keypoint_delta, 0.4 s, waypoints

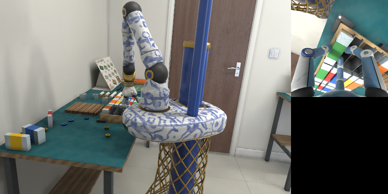R -72 466 1298, 6 100 1, -99 6 15, 33, tips 0 -30 146, 17 13 144, -18 13 145. Base. Camera 1342, 1 28 96, 100 -5 0

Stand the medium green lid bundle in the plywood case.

R499498500504499500495500501t500498500i501500500m499500500 B500500500
